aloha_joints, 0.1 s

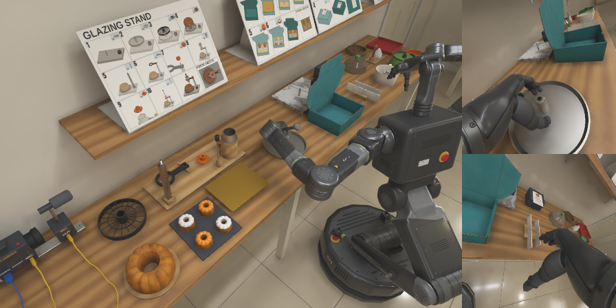R joints 15 139 40 131 114 -61 67, 398 -175 192, 0 0 -100, 100 0 0, 96, tips 15 -12 123, 21 106 124, 4 106 125, -13 107 122, -28 104 102. L joints 101 118 -81 111 138 -63 -37, 344 448 48, 2 -39 -92, -89 41 -19, 60, tips 15 -9 124, 24 -84 126, 6 -84 125, -10 -40 66, -21 -39 60. Torso joints 114. Base. Camera -597 1042 987, 68 -24 -69, -33 -94 0
[1.755, 2.056, -1.420, 1.931, 2.405, -1.096, -0.638, 0.62, 0.015, -0.009, 0.124, 0.024, -0.084, 0.126, 0.006, -0.084, 0.125, -0.010, -0.040, 0.066, -0.021, -0.039, 0.060, 0.258, 2.423, 0.705, 2.288, 1.986, -1.058, 1.168, 1.00, 0.015, -0.012, 0.123, 0.021, 0.106, 0.124, 0.004, 0.106, 0.125, -0.013, 0.107, 0.122, -0.028, 0.104, 0.102, 0.114, 0.000, 0.000, 0.000]

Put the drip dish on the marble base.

[1.755, 2.056, -1.419, 1.931, 2.405, -1.095, -0.637, 0.53, 0.015, -0.014, 0.124, 0.024, -0.079, 0.126, 0.006, -0.079, 0.125, -0.010, -0.040, 0.067, -0.021, -0.039, 0.060, 0.258, 2.422, 0.704, 2.289, 1.986, -1.058, 1.167, 1.00, 0.015, -0.012, 0.123, 0.021, 0.106, 0.124, 0.004, 0.106, 0.125, -0.013, 0.107, 0.122, -0.028, 0.104, 0.102, 0.114, 0.000, 0.000, 0.000]
